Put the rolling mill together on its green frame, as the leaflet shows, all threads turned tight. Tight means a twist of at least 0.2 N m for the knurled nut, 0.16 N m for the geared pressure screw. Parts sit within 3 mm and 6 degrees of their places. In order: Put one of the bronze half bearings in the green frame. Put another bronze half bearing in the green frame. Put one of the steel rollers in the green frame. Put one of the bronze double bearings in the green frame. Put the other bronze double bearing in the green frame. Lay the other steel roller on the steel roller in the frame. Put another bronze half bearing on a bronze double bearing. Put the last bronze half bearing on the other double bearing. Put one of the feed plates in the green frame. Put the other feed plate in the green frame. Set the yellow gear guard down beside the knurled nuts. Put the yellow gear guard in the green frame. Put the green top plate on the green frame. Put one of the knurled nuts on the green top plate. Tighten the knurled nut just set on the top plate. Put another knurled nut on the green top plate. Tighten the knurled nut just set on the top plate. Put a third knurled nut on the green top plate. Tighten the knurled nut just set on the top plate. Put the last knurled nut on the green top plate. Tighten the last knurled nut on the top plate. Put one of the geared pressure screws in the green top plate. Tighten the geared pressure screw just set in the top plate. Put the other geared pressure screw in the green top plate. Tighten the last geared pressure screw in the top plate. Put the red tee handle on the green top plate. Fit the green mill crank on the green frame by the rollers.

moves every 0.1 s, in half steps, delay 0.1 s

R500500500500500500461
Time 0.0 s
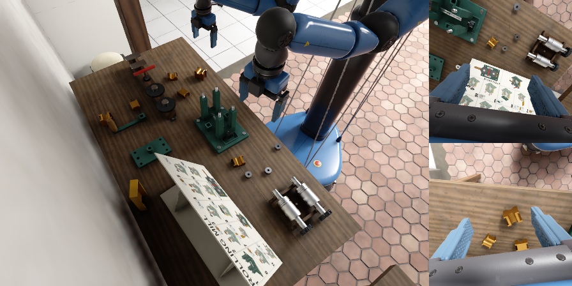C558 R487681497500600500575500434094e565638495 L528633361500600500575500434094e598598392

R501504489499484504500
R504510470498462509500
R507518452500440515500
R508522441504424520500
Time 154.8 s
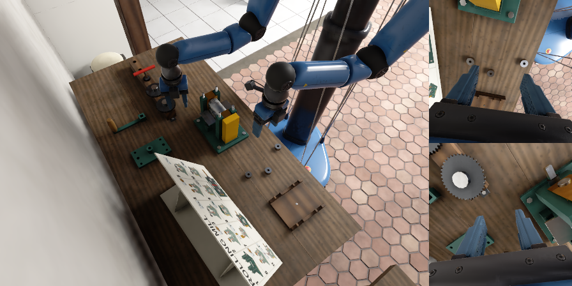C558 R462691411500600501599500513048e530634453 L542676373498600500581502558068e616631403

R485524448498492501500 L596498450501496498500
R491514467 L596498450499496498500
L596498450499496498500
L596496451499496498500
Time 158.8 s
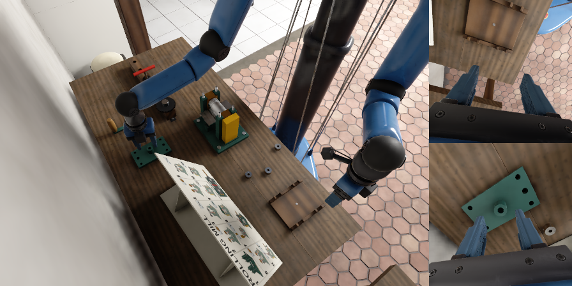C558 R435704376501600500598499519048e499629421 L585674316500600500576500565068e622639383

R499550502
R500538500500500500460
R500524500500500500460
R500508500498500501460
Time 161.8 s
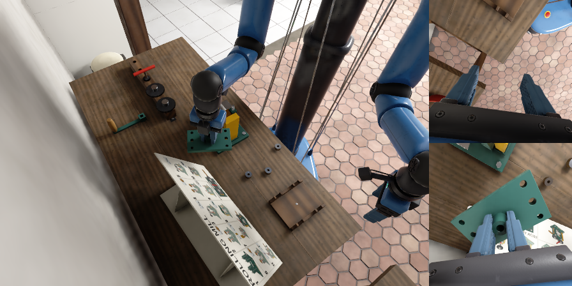C558 R495672360499600498594500466022e527638432 L607674307500600500556500583068e626639381

R542466400498524499500
R538468408499522498500
R530470425500518500500
R522474446500512500500
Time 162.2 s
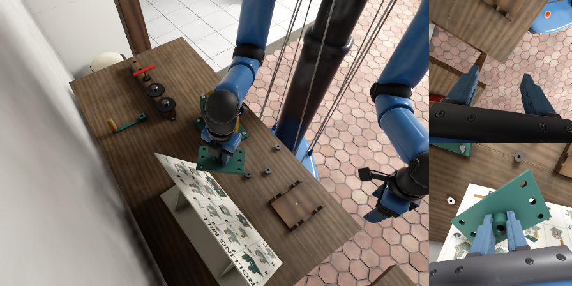C558 R503667340499600498587500450022e525634416 L607674307500600500556500583068e626639381

R513482471
hold
hold
hold
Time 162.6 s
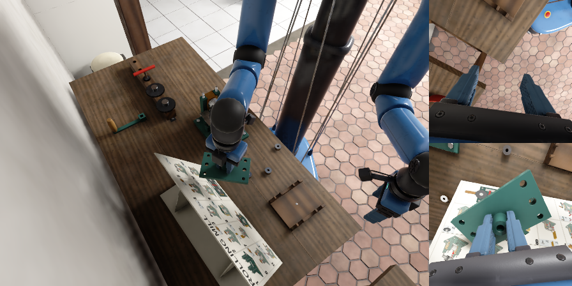C558 R505665334499600498585500447022e525631409 L607674307500600500556500583068e626639381

R502492501500502500500
hold
R502492499 L502498501
hold
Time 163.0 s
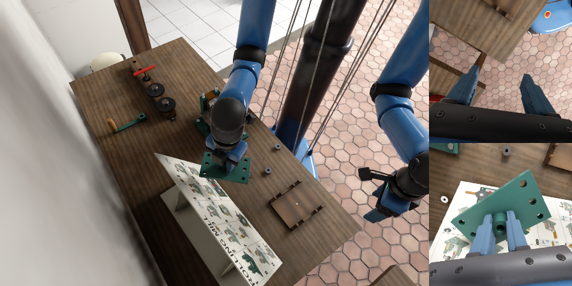C558 R505665335499600498584500446022e525631409 L607674307500600500556500583068e626639381

hold
hold
B498500497
B494501488
B489502475
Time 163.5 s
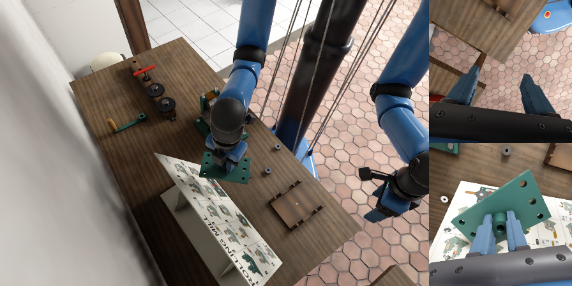C558 R505665335499600498584500446022e525631410 L606674307500600500557500582068e626639381

B484503463
B478503452
B474504442
L504496505 B470505435
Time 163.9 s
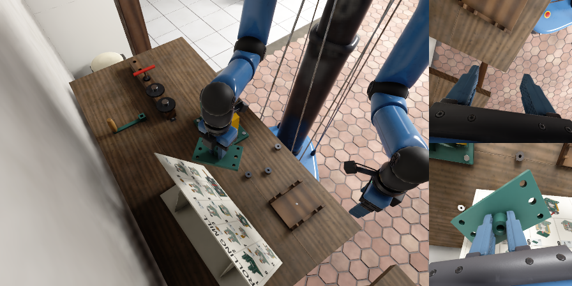C558 R499665350499600499578500437022e527631422 L597674311500600500565500576068e624639383

B468506430
B467507426
B468507425
B468506428
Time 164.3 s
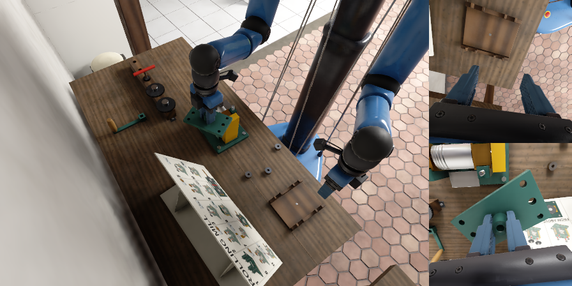C558 R491665383499600498563499422022e534631447 L579673324500600500580500560068e621639388

B470506432
B473505439
B477504448
B481503458
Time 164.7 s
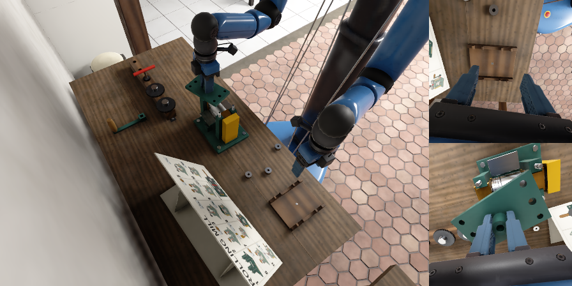C558 R491665414499600499546499411022e546631468 L565673339500600500590500543068e619639393

B486502469
B492501482
hold
hold
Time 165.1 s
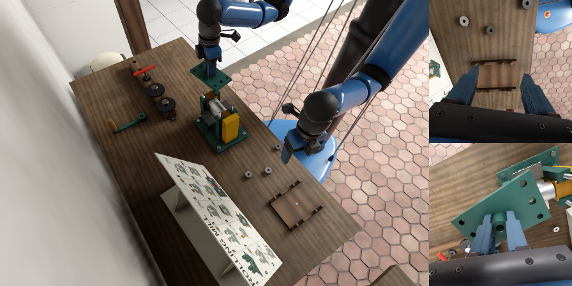C558 R494665430498600499536499407022e554631478 L560673347500600500594500533068e618639396

hold
hold
hold
hold
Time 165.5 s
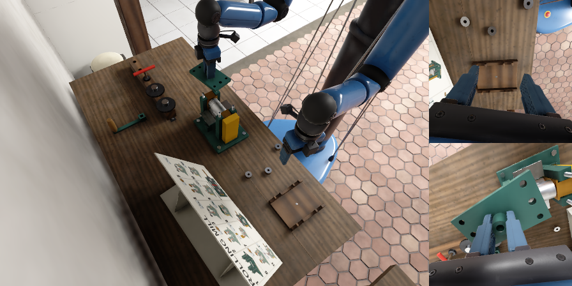C558 R493665429499600499536500407022e553631478 L559674346500600500594500533068e618639396

R514498475500506500500
R521504448500514500500
R525508428501518498500
R528508423501520498500
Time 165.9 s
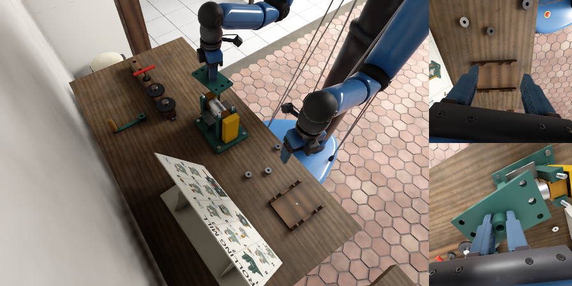C558 R496666424498600499532500405022e554630475 L559673347500600500594500533068e618639396

R525506435500516500500
R518502455500512500500
R510496478
hold
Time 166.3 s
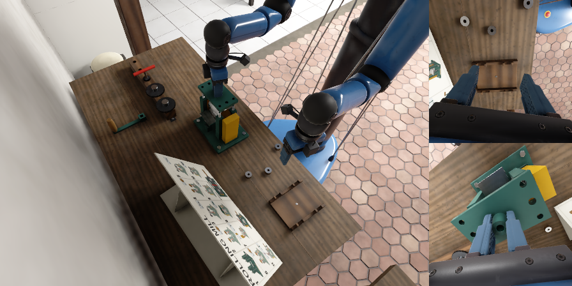C558 R500670409500600500519501402022e553627468 L559674346500600500594500533068e618639396

hold
hold
hold
hold
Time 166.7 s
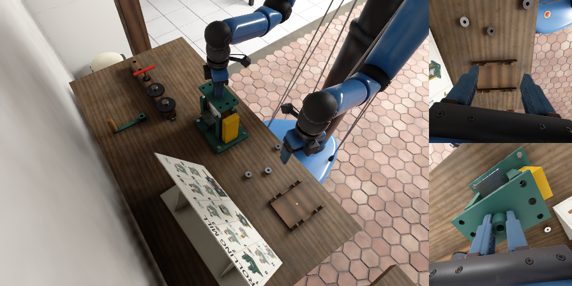C558 R501669409500600500519500402022e553627468 L559674347500600500594500533068e618639396

R502496499
R502500499
R500502500
R500502500
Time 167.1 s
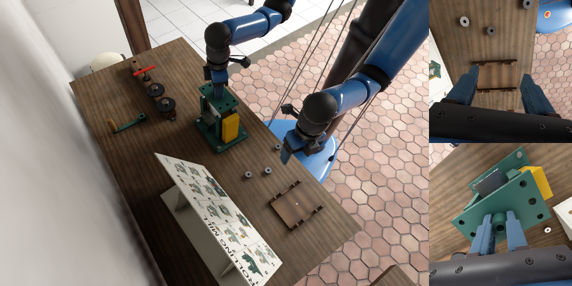C558 R501670409500600500519500402022e553627467 L559674347500600500594500533068e618639396

R500504500
R500504500
R502504501
R502502501
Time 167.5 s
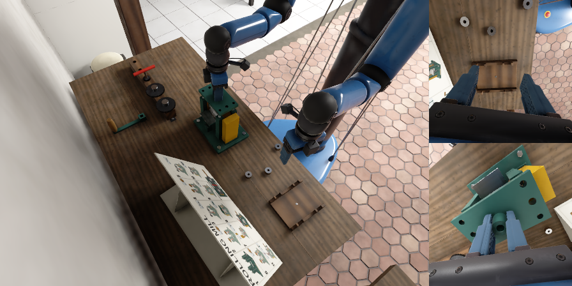C558 R500673409500600500519500402022e553627468 L559674347500600500594500533068e618639396

R502502501
R502502499
R502502499
R502502501
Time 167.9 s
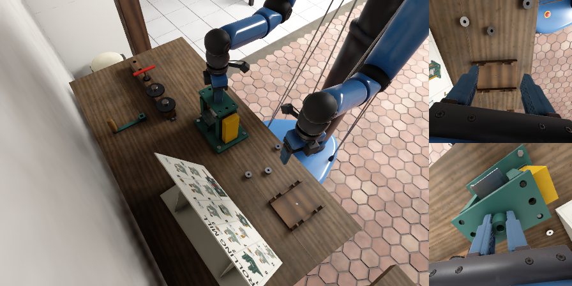C558 R500675409500600500519500402022e553627468 L559674347500600500594500533068e618639396

R501502502
R501502502
R502502499
R502502499
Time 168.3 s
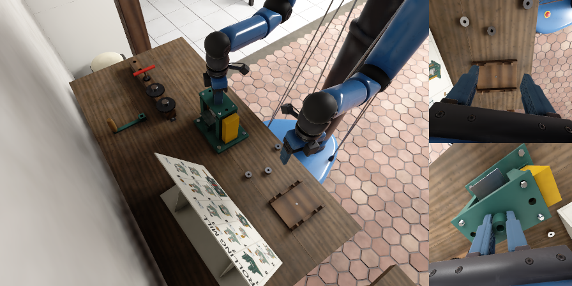C558 R500677409500600500519500402022e553628468 L559674347500600500594500533068e618639396

R502502501
R502500501
R502492501
hold
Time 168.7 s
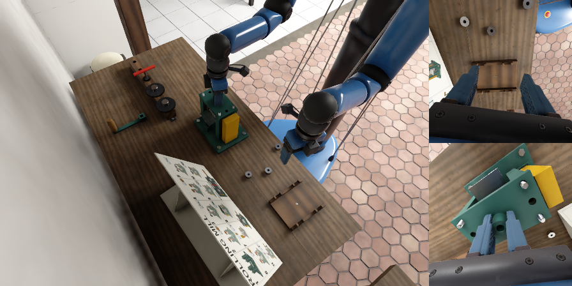C558 R500679408499600500519500402022e554628468 L559674347500600500594500533068e618639396

hold
hold
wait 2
R500498500500500500512
hold
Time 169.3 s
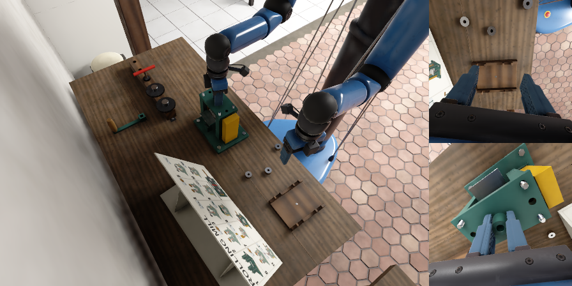C558 R500679409500600500519500402022e554628468 L559674347500600500594500533068e618639396

hold
R502498501499502498500
R502494501 L496504501500504500478
R501472502500500500500 L478520504500520500500
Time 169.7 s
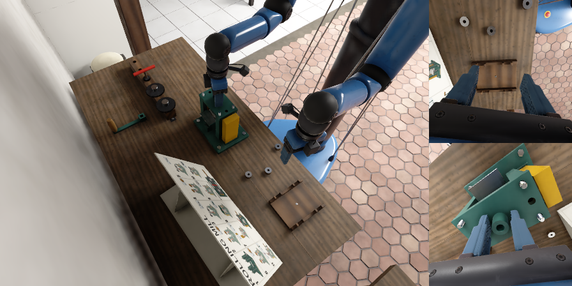C558 R501678409500600500518500402034e553627468 L559674347500600500594500533068e618639396

R499446504 L459538508500540500500
R496434516500504500500 L445552510500556500500
R489440534500508500500 L434562511501564502500
R481472566500514500500 L429566512501568502500
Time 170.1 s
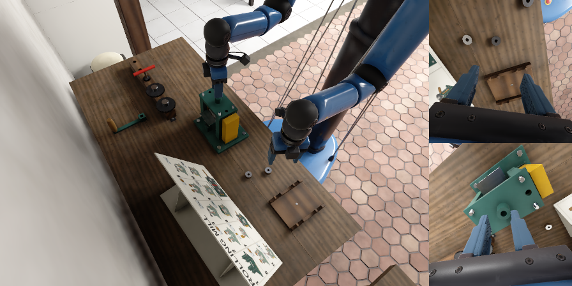C558 R500666411499600499516499401034e553627468 L550683348501600500600499500068e615638394

R475500593499522498500 L429566512501570502500
R471510602499526498500 L433562513499566502500
R469510603501524502500 L439556513499560502500
R471512600501524502500 L451544510501548502500
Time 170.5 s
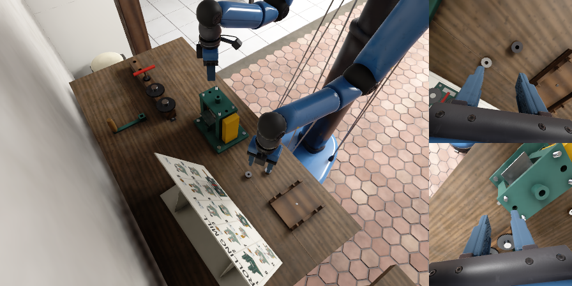C558 R494666430500600498500498400034e553631477 L535698351501600500587500451046e605636391

R472512600500524500500 L466530506501534502500
R473512595502524499500 L484514503501518502500
R477516586502522499500
R485526556502514499500
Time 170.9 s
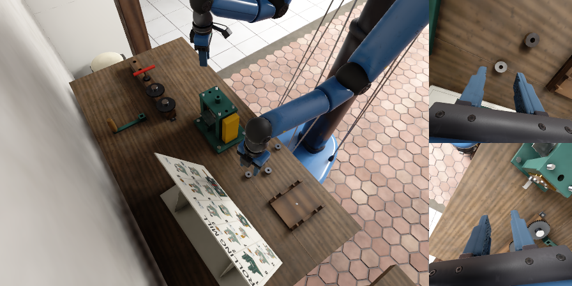C558 R488669452499600499482499402034e555634487 L528703352500600501575500434046e599633389

R494532529502506499500
R499522511502502499500
hold
hold
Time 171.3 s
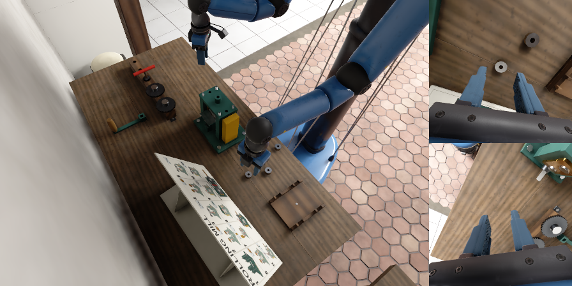C558 R486674458500600499477499403034e557635490 L528703352500600500575501434046e599633389

hold
hold
hold
L498500501
hold
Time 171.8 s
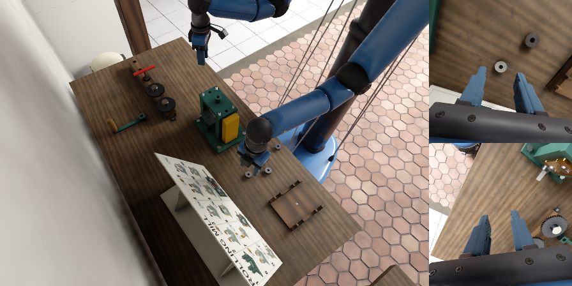C558 R486674458500600500477500403034e557635490 L528703352500600501575501434046e599633389

hold
L500498500
hold
hold
L500512500
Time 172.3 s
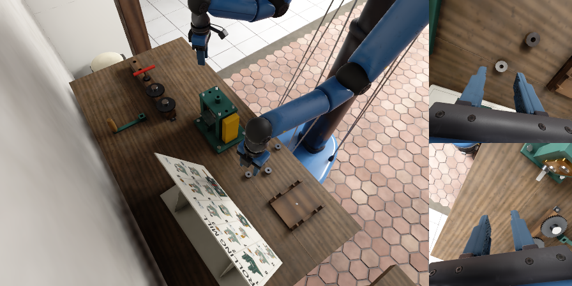C558 R486674458500600500477500403034e557635490 L528703352500600501575501434046e598633389

L501530498
L501544496498500499500
L499548496
L499542498
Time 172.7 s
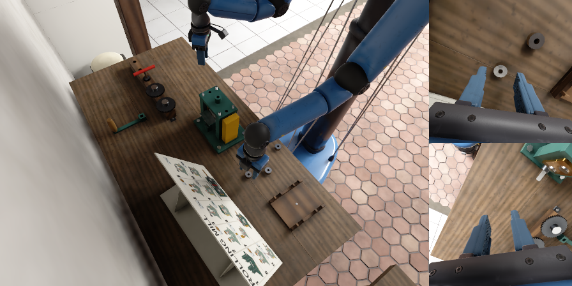C558 R486674458500600500477500403034e557635490 L528711352501600500575499434046e597633388

L502534499500500500460
L502522499500500500460
L500510500501500502460
hold
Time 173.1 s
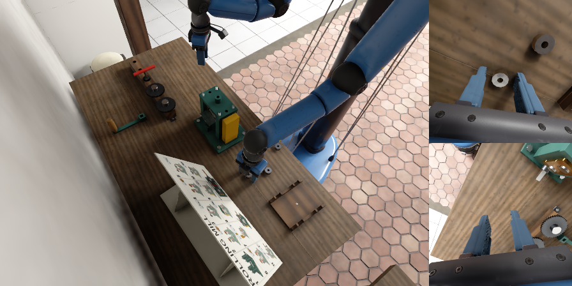C558 R486674458500600500477500403034e557635490 L528717351501600500575499434046e595631387

hold
L500500500500500500468
hold
hold
hold
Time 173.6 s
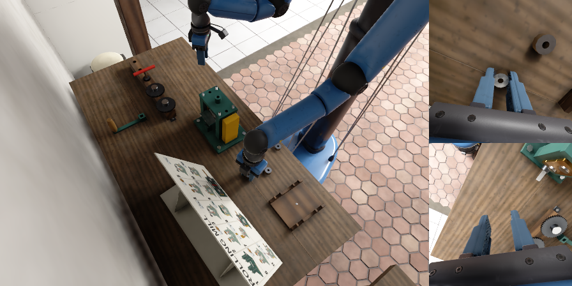C558 R486674458500600500477500403034e557635490 L528718351500600500575500434023e595631386

L500470500
L500436500500498500500
L498412507500492500500
L492404517499480498500
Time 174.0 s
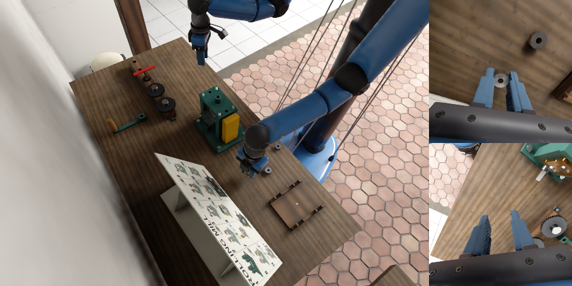C558 R486674458500600500477500403034e557635490 L528709351500600500576500435023e597633388

L478412538499454498500
L465426558500428500500
L457438568500416500500
L455446573502410499500
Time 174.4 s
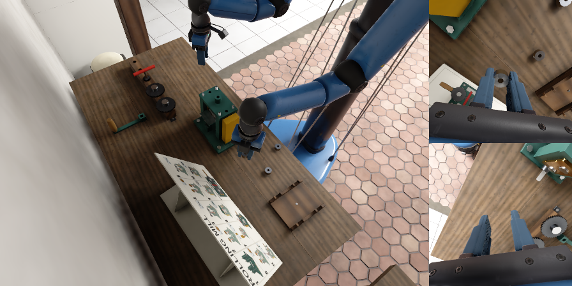C558 R486674458500600500477500403034e557635490 L522690361500600499596500471023e597633391

L455448573502408499500
L456448571500408500500
L456450571501410502500
L456450573501410502500
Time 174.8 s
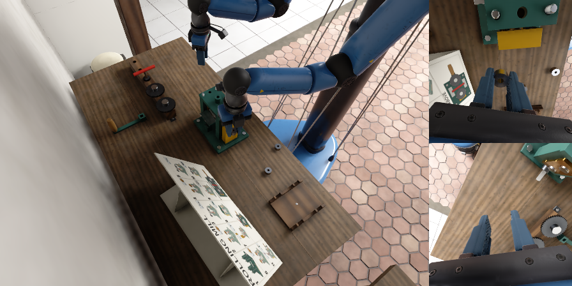C558 R486674458500600500477500403034e557635490 L512679377500600499592500539023e590631395

L456450571500410500500
L460458564500418500500
L472486546501440502500
L485514527502464501500
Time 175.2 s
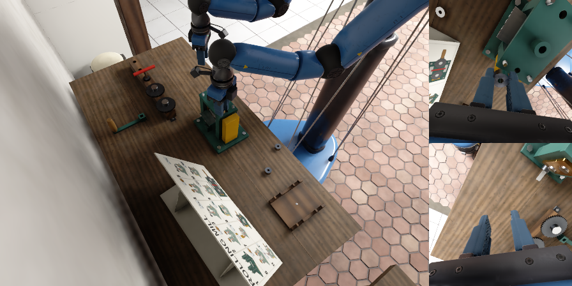C558 R486674458500600500477500403034e557635490 L503670391500600499552501586023e582627399

L495514512502484499500
L499504502
hold
hold
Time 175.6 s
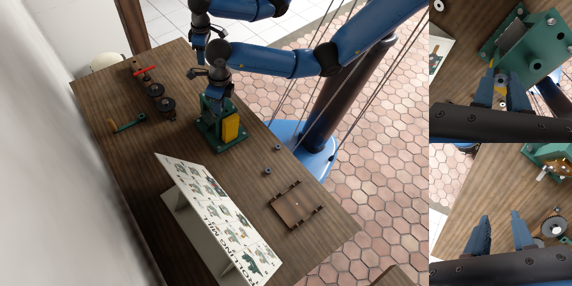C558 R486674458500600500477500403034e557635490 L502672394501600500542500591023e580626400

hold
L501504498
L503508495
L503510495
L503510497
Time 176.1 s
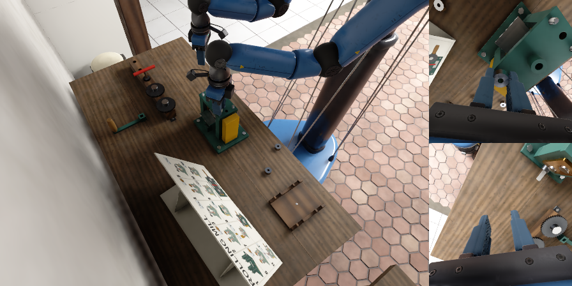C558 R486674458500600500477500403034e557635490 L502673393501600500542500591023e580626400

L502510499
L500508500
L500508500
L500510500
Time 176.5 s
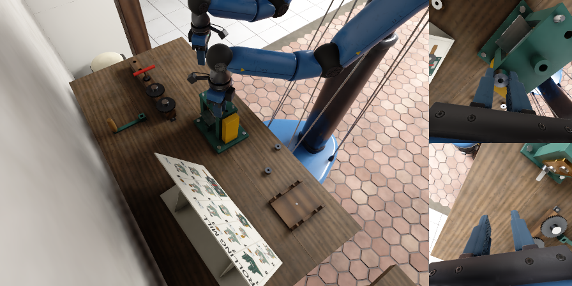C558 R486674458500600500477500403034e557635490 L502676393501600500542500591023e581626400

L500510500
L500508500
L500500500
hold
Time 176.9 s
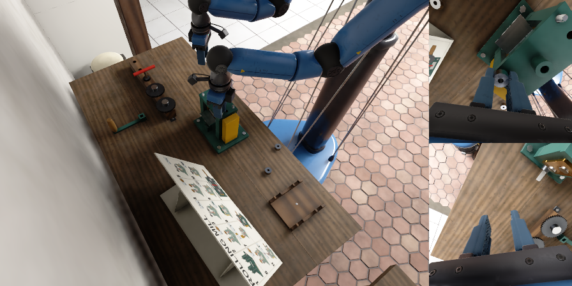C558 R486673458500600499477499403034e557635490 L502677393500600500542500591023e581626400

hold
hold
hold
hold
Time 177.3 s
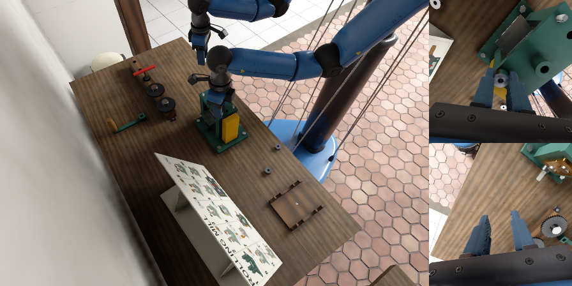C558 R486674458500600500477500403034e557635490 L502677393501600500542500591023e581626400

L499500498500548500500
L500500500500596500500
L500500500500612500500
L500500500500614500500
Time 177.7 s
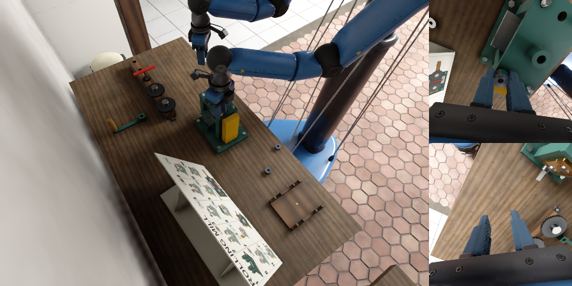C558 R486674458500600500477500403034e557635490 L502677393500600499571500570023e581626400

L500500500500614500500
L502500499500614500500
L502500499500616500500
L502500501500614500500
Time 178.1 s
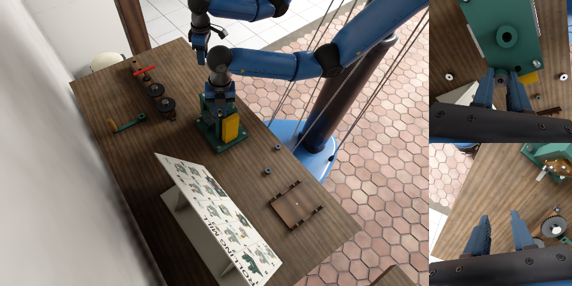C558 R486674458500600500477500403034e557635490 L502677393500600499600500491023e581627400

L504500501499614498500
L504500499499614498500
L504500499499614498500
L504500499499614498500
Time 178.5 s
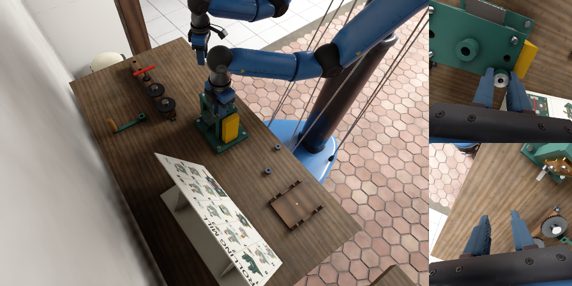C558 R486674458500600500477500403034e557635490 L502677393500600499557500418023e582627400

L504500499499614498500
L506500498499614498500
L505500496499616498500
L505500496499616498500
